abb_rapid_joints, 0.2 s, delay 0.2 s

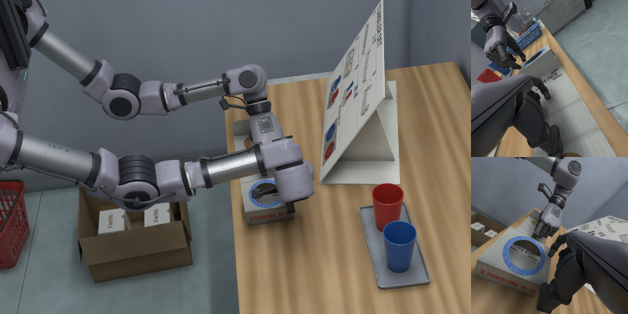R joints 45 -6 51 44 -87 -77, 619 -60 56, 0 21 -98, 13 97 21, 34, tips 15 13 111, 24 80 113, 5 44 74, -11 40 66, -27 37 59. L joints 33 -7 64 31 -89 -76, 572 108 4, 0 -1 -100, -15 99 -1, 34, tips 15 -13 111, 24 -80 112, 5 -43 74, -11 -40 66, -27 -38 59. Torso joints 490. Base. Camera 537 -1281 1253, -2 75 -66, 99 -8 -12
T_ROB_R: MoveAbsJ [44.6,-6.1,50.9,43.7,-86.5,-77.1], vmax, fine, tool0;
T_ROB_R: g_MoveTo 33.9;
T_ROB_R: Set_thumb [14.5,12.7,110.6];
T_ROB_R: Set_index [23.8,79.5,112.7];
T_ROB_R: Set_middle [5.0,43.7,74.1];
T_ROB_R: Set_ring [-11.3,40.2,66.1];
T_ROB_R: Set_little [-27.0,37.4,59.1];
T_ROB_L: MoveAbsJ [33.2,-6.5,64.5,31.2,-89.4,-76.4], vmax, fine, tool0;
T_ROB_L: g_MoveTo 33.6;
T_ROB_L: Set_thumb [15.4,-13.0,110.7];
T_ROB_L: Set_index [23.8,-79.7,112.2];
T_ROB_L: Set_middle [5.0,-43.4,74.0];
T_ROB_L: Set_ring [-11.3,-40.1,65.9];
T_ROB_L: Set_little [-27.1,-37.7,59.1];
Set_torso [489.7];
Set_base [0.0,0.0,0.0];

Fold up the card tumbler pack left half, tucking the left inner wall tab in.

T_ROB_R: MoveAbsJ [44.3,-6.6,50.9,42.8,-86.4,-77.5], vmax, fine, tool0;
T_ROB_R: g_MoveTo 34.1;
T_ROB_R: Set_thumb [12.0,11.9,112.1];
T_ROB_R: Set_index [24.1,80.4,112.0];
T_ROB_R: Set_middle [5.0,43.6,73.7];
T_ROB_R: Set_ring [-11.5,39.9,65.4];
T_ROB_R: Set_little [-27.5,38.1,58.7];
T_ROB_L: MoveAbsJ [32.5,-6.4,64.5,31.8,-88.9,-76.6], vmax, fine, tool0;
T_ROB_L: g_MoveTo 31.1;
T_ROB_L: Set_thumb [15.8,-15.4,111.9];
T_ROB_L: Set_index [23.8,-77.7,113.1];
T_ROB_L: Set_middle [5.0,-43.4,74.2];
T_ROB_L: Set_ring [-11.4,-40.1,66.0];
T_ROB_L: Set_little [-27.1,-37.7,58.6];
